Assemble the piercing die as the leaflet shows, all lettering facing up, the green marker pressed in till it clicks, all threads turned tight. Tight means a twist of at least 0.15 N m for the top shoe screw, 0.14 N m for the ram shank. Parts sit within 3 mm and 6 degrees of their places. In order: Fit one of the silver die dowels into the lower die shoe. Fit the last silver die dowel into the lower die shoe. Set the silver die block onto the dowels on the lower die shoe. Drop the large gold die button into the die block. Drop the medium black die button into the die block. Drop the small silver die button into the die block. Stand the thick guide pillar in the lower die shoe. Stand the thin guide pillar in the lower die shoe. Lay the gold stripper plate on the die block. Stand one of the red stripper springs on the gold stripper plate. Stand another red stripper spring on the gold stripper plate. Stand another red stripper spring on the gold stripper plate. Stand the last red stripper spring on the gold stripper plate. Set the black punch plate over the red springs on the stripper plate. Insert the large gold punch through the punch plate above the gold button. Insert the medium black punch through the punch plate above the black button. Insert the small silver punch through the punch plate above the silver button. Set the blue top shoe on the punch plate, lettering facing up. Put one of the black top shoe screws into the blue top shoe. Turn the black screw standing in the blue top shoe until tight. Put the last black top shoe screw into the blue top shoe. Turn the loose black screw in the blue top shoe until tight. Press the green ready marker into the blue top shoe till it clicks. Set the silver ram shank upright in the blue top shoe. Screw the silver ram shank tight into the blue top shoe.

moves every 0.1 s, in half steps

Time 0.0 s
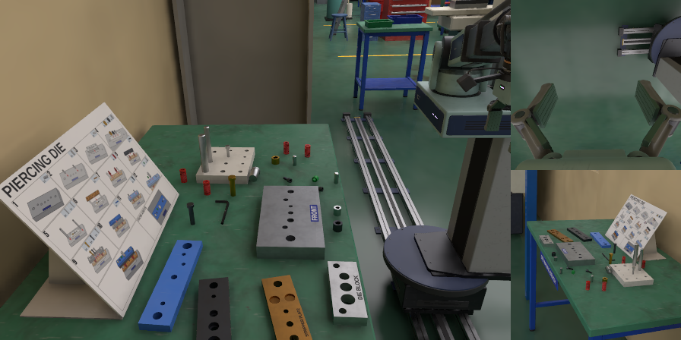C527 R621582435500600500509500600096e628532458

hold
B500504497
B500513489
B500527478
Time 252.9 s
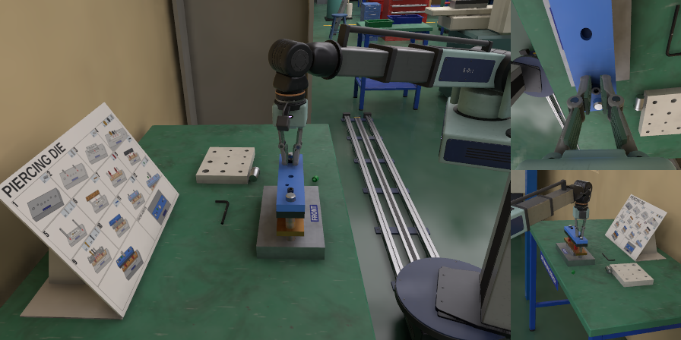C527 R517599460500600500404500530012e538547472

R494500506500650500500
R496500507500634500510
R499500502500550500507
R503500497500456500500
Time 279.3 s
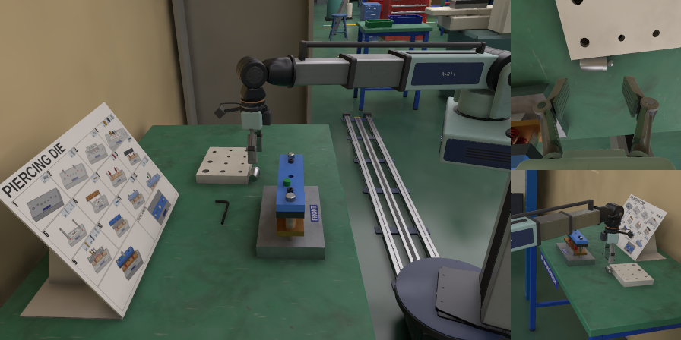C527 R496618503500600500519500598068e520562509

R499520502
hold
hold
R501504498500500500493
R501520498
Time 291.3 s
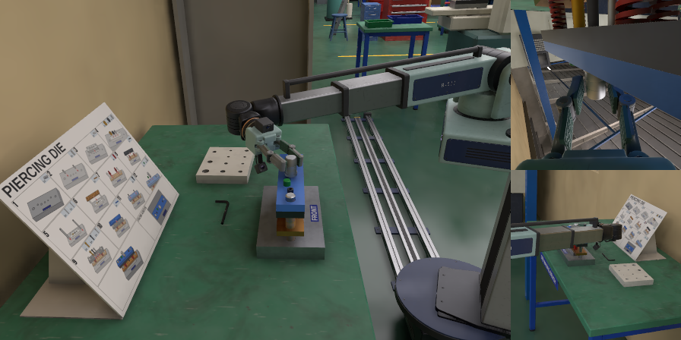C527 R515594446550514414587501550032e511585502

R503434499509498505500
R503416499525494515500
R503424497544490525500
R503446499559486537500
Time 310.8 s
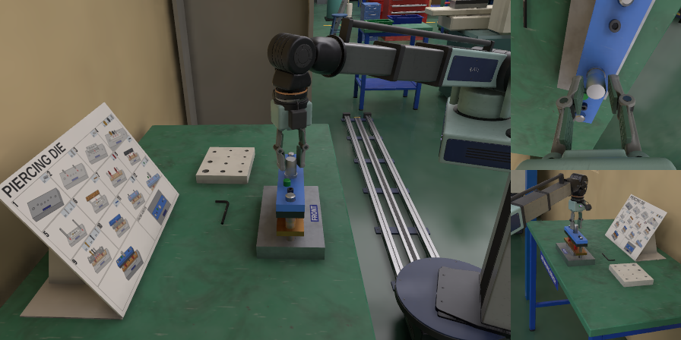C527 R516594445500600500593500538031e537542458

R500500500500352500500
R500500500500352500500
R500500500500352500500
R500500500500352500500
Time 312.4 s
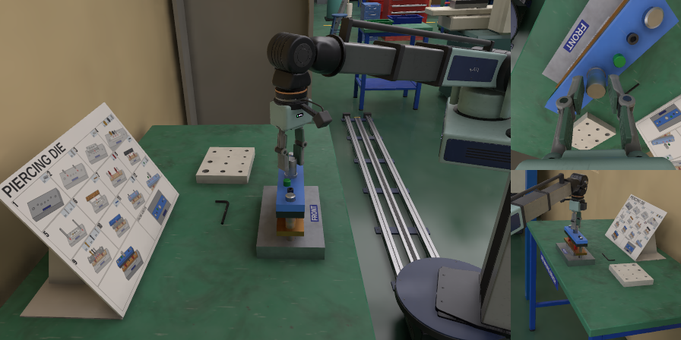C527 R516594445500600500428500430031e536542458

R500500500500352500500
R500500500500352500500
R500500500500368500487
R500500500500450500500
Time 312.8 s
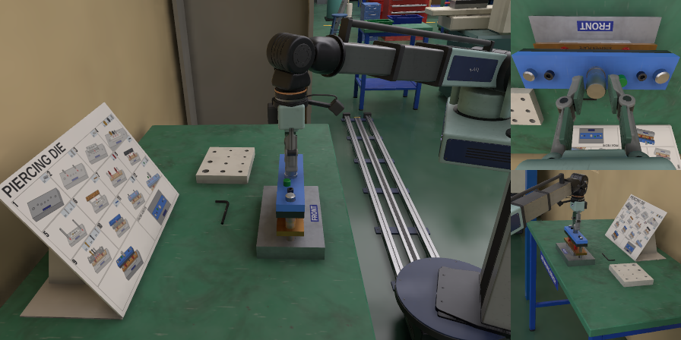C527 R516594445500600500506500400031e536542458

R500500500500544500500
R500500500500614500500
R500500500500640500500
R500500500500646500500
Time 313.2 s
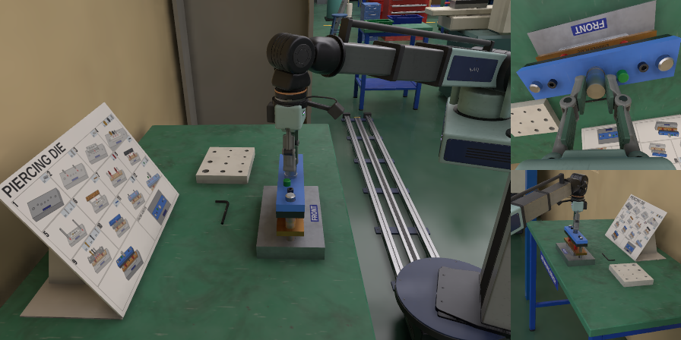C527 R516594445500600500465500406024e536542458

R500500500500648500500
R500500500500648500500
R500500500500648500500
R500500500500648500500
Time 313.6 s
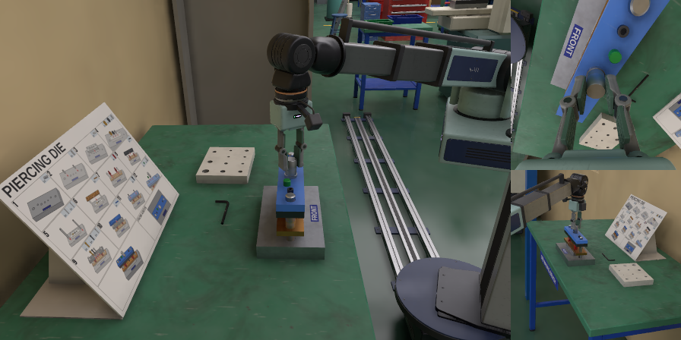C527 R516594445500600500405500468024e537542458

R500500500500648500500
R500500500500648500500
R500500500501648498500
R500500500501648498500
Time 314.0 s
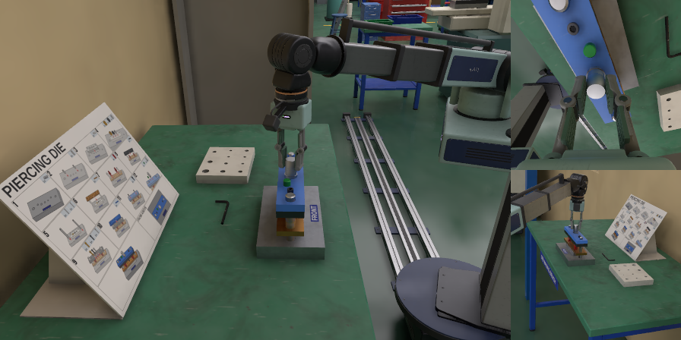C527 R516594445500600500415500553024e537542458

R500500500501648498500
R500500500500646500500
R500500500500646500500
R500500500500648500500
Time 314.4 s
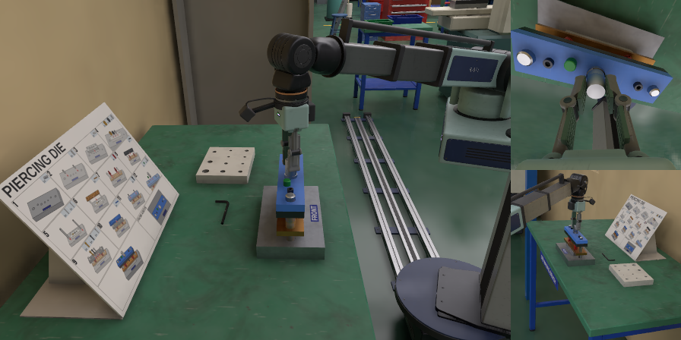C527 R516594445500600500486500599024e537542458

R500500500500648500500
R500500500500648500500
R500500500500648500500
R500500500500648500500
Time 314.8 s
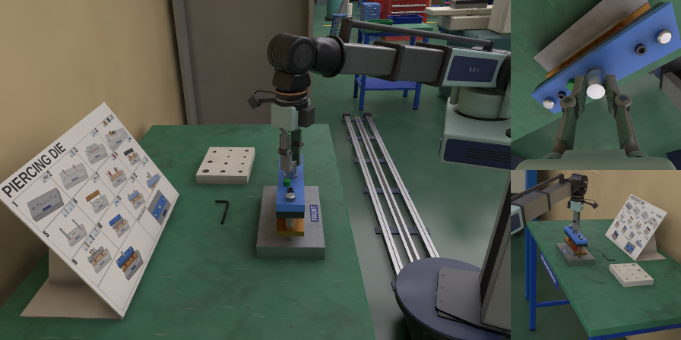C527 R516594445500600500568500574024e537542458

R500500500500642500500
R500500500500454500500
hold
hold
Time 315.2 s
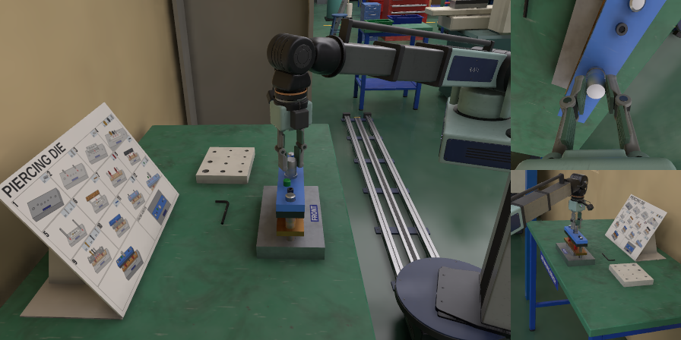C527 R516594445500600500587500550025e537542458

hold
hold
R500500500500504500500
R500500500500518500500
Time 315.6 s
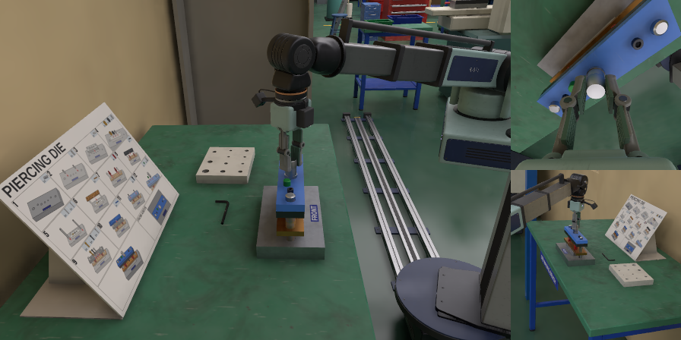C527 R516594445500600500570500572024e537542458

R500500500500536500500
R500500500500550500500
R500500500500548500500
R500500500500538500500
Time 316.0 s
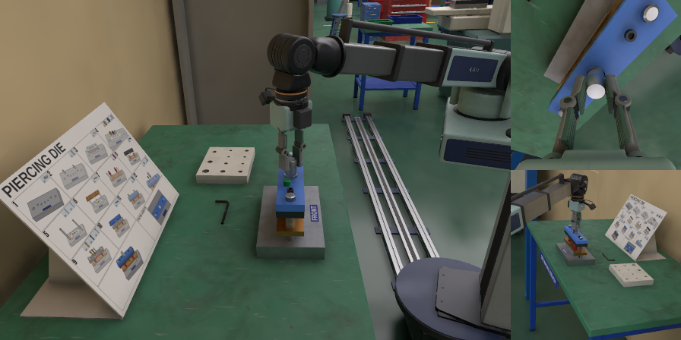C527 R516594445500600500584500554024e537542458

R500500500500498500500
R500500500500486500500
hold
hold
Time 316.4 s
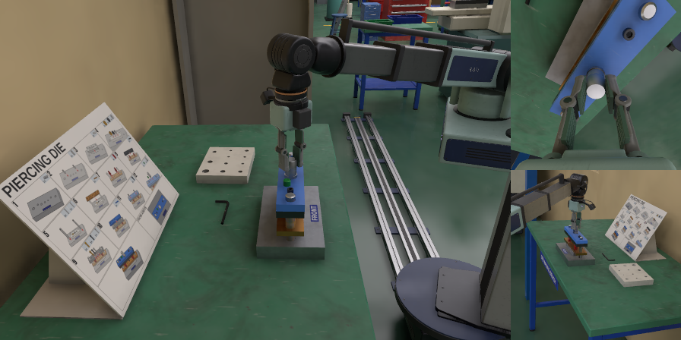C527 R516594445500600500584500554024e537542458

hold
R500500500500498500510
R500500500500498500508
hold
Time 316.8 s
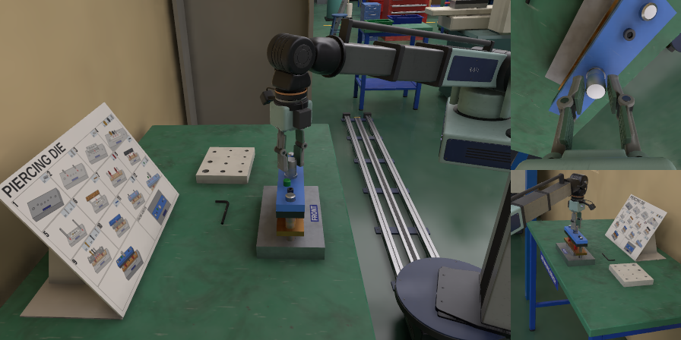C527 R516594445500600500584500554032e537542458

hold
R500498500500500500504
R500480500
R500454500500500500533
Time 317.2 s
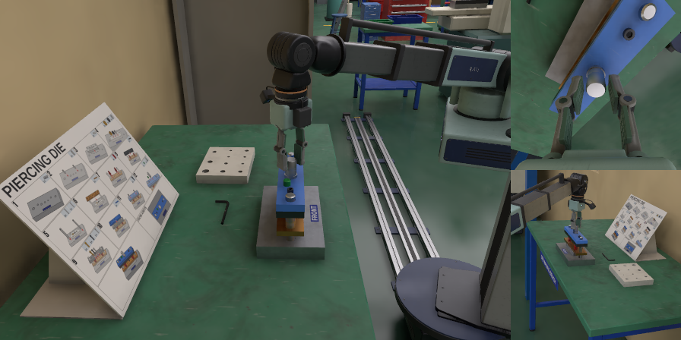C527 R516593445500600500584500554038e537542458

R500420500
R500394500500500500533
R500394500
R500412500
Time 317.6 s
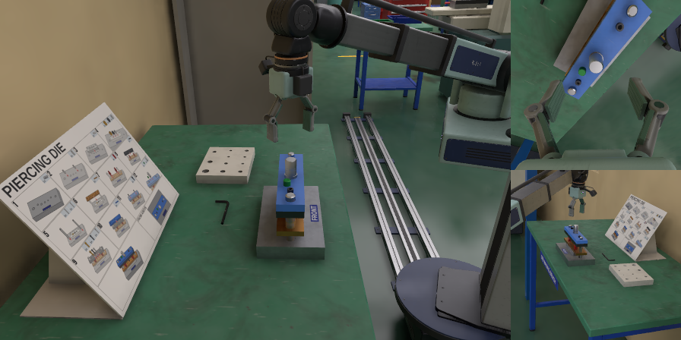C527 R516576445500600500584500554080e536528458

R500448500
R500476500
hold
hold
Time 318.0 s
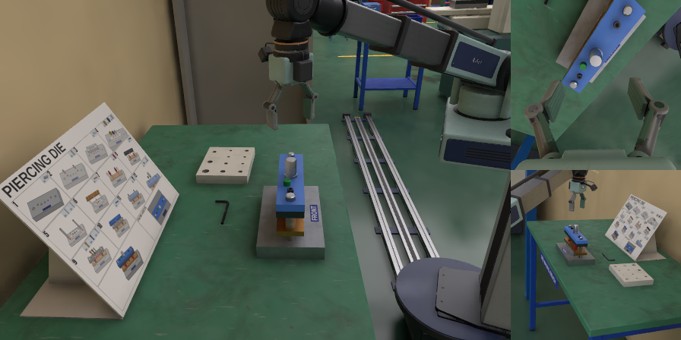C527 R516571445500600500584500554080e536522458

R500500500
hold
hold
hold
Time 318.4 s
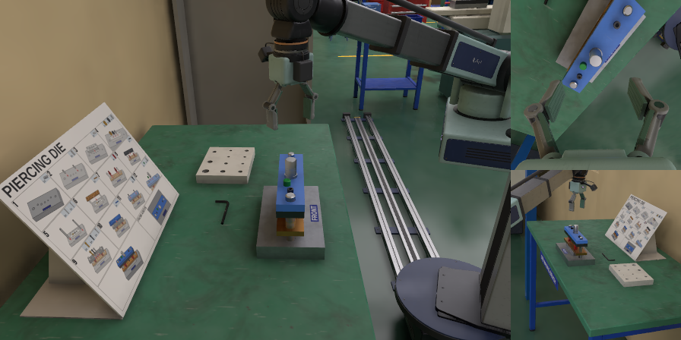C527 R516571445500600500584500554080e536522458

hold
hold
hold
hold
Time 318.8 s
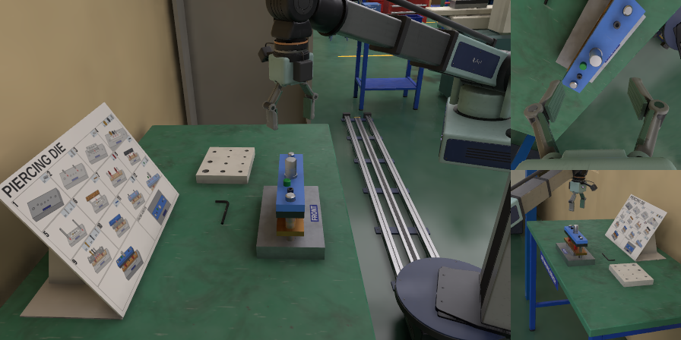C527 R516571445500600500584500554080e536522458

done
